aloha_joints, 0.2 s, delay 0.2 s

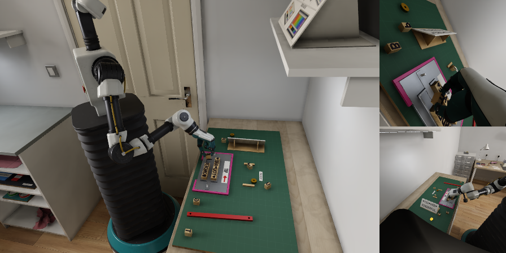R joints -16 25 120 -11 -79 28, 336 -407 74, -11 -31 -94, 92 -38 2, 9, tips 15 30 124, 15 64 125, 7 45 63, -10 42 56, -22 41 51. Torso joints 459. Base. Camera -93 -1199 789, 34 78 -52, 89 -45 -9
[-0.283, 0.429, 2.100, -0.198, -1.373, 0.497, 0.10, 0.015, 0.030, 0.124, 0.015, 0.064, 0.125, 0.007, 0.045, 0.063, -0.010, 0.042, 0.056, -0.022, 0.041, 0.051, 0.459, 0.000, 0.000, 0.000]

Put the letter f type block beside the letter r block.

[-0.226, 0.410, 2.046, -0.271, -1.517, 0.651, 0.00, 0.016, 0.041, 0.121, 0.016, 0.054, 0.122, 0.007, 0.045, 0.063, -0.011, 0.042, 0.057, -0.021, 0.041, 0.052, 0.459, 0.000, 0.000, 0.000]
